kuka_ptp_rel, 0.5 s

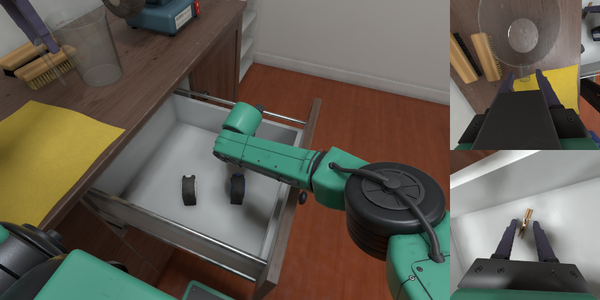R joints 79 -16 -114 54 73 -53 -78, 540 165 21, 35 16 -92, -29 -92 -26, 35. L joints -11 124 13 69 123 -96 -20, 404 535 350, 8 -1 -100, -16 -99 0, 46. Torso joints 532. Camera 123 31 582, 57 23 -79, 38 -92 0

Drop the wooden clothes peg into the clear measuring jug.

R: PTP_REL {A1 -0.05, A2 -0.08, A3 0.01, A4 -0.18, A5 0.07, A6 0.01, A7 -0.13}
R: GRIP(0.2)
L: PTP_REL {A1 -0.08, A2 -0.05, A3 0.01, A4 -0.18, A5 -0.02, A6 -0.09, A7 -0.17}
L: GRIP(0.3)
